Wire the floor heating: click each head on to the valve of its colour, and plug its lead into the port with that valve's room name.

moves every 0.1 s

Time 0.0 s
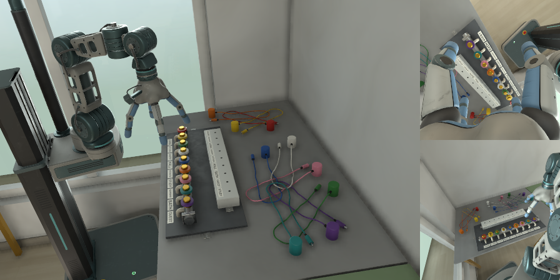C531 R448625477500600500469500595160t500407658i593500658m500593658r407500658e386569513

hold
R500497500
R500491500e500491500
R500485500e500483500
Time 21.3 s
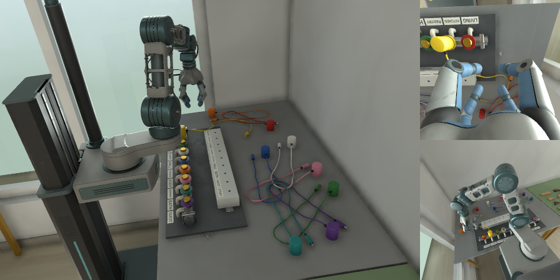C531 R469660598499600500565501576053t500464657i536500657m500536657r464500658e452566534

R528505562501501499500
R527513559501502499500
R525523555
R522531547
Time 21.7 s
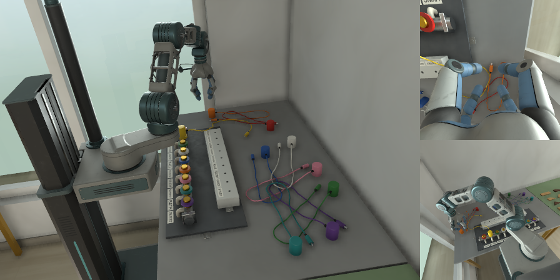C531 R480665623499600499567501574053t500464657i536500657m500536657r464500658e458578558

R517535536
R511531523
R505523512t500499500
R502513505
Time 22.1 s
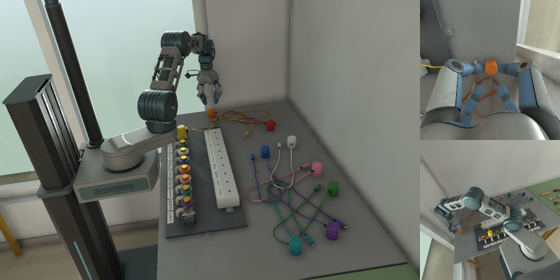C531 R484677634500600499567501574053t500464657i536500657m500536657r464500658e461588571

hold
R500501500500501500500
hold
R500500500500500500500
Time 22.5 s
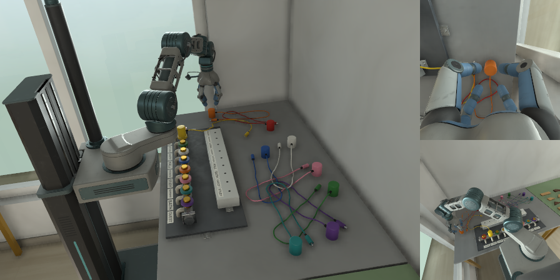C531 R485678634500600500567501574054t500463657i536500657m500536657r464500658e461589571

R500502500
R500506500
R500513501
R500520501
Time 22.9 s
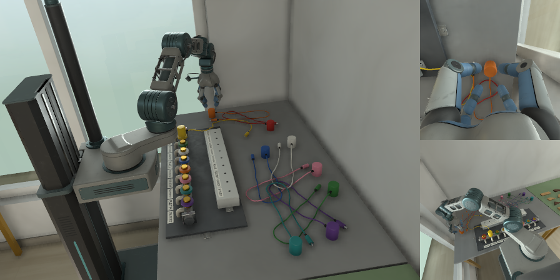C531 R485681635500600500567500574054t500463657i536500657m500536657r464500658e461590572

R500523501
R500524500
R500520500
R500514500
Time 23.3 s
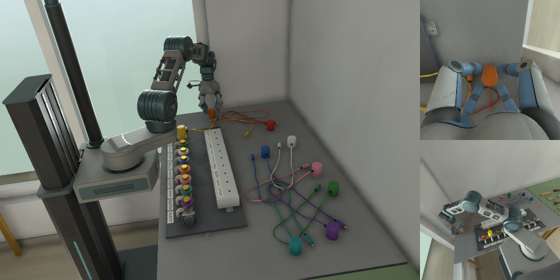C531 R485691635500600500567500574054t500463657i536500657m500536657r464500658e462594574

R500507499
hold
hold
Rt500501500m500499500r501500500
Rt500505500i496500500m500496500r505500500
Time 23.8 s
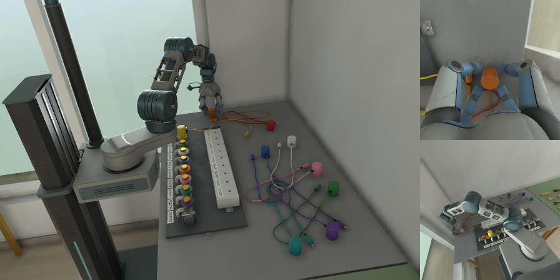C531 R485693635500600500567500574054t500463657i536500657m500536657r464500658e462595575

hold
Rt500505500i496500500m500496500r505500500
Rt500505500i496500500m500496500r505500500
Rt500505500i496500500m500496500r505500500
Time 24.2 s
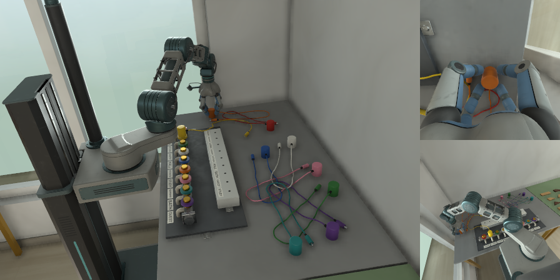C531 R485693635500600500567500574043t500470657i532500657m500532657r470500658e462595575

Rt500505500i496500500m500496500r505500500
Rt500505500i496500500m500496500r505500500
Rt500505500i496500500m500496500r505500500
Rt500505500i496500500m500496500r505500500
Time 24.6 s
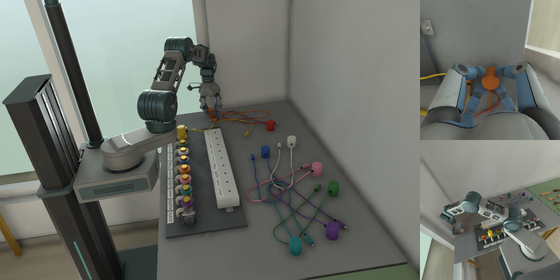C531 R485693635500600500567500574032t500476658i527500657m500527657r475500658e462595575

Rt500500499i496500500m500501500r501500500
Rt500508496i488500495m500488495r513500494
Rt500521488i470500483m500469482r532500481
Rt500531481i456500468m500455468r545500466
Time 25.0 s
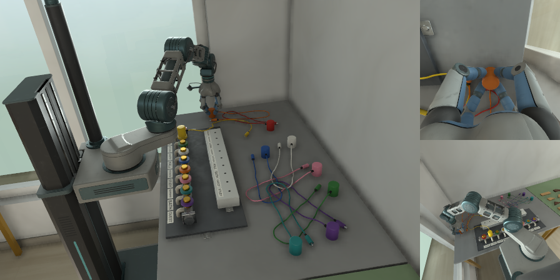C531 R485693635500600500567500574028t500478656i525500657m500525657r477500657e462595575

Rt500532479i455500465m500454465r547500463
Rr546500463
Rt500531480
Rt500528483i459500470m500458470r543500468
Rt500524487i465500477m500464477r537500475
R500497500t500522488i467500479m500466479r535500477
